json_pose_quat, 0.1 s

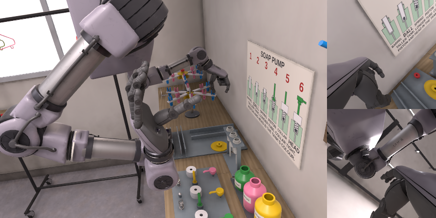R 70 -301 593, 60 -28 75, -75 12 65, 96, tips 15 -12 123, 26 105 124, 5 106 125, -16 106 122, -40 102 103. L 481 336 262, 0 0 -100, -92 39 0, 29, tips 15 -16 124, 23 -77 125, 5 -44 74, -11 -40 66, -27 -38 60. Base. Camera -25 -702 747, 17 88 -44, 96 -25 -14
{"right": {"position": [0.070, -0.301, 0.593], "rotation": [0.733, 0.319, 0.158, 0.580], "gripper": 0.096, "thumb": [0.015, -0.012, 0.123], "index": [0.026, 0.105, 0.124], "middle": [0.005, 0.106, 0.125], "ring": [-0.016, 0.106, 0.122], "little": [-0.040, 0.102, 0.103]}, "left": {"position": [0.481, 0.336, 0.262], "rotation": [0.001, -0.552, 0.834, 0.002], "gripper": 0.029, "thumb": [0.015, -0.016, 0.124], "index": [0.023, -0.077, 0.125], "middle": [0.005, -0.044, 0.074], "ring": [-0.011, -0.040, 0.066], "little": [-0.027, -0.038, 0.060]}, "base": [0.000, 0.000, 0.000]}

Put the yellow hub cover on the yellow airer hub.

{"right": {"position": [0.070, -0.301, 0.592]}, "left": {"gripper": 0.046, "thumb": [0.015, -0.003, 0.126], "index": [0.025, -0.092, 0.127], "middle": [0.005, -0.053, 0.100], "little": [-0.027, -0.038, 0.059]}}
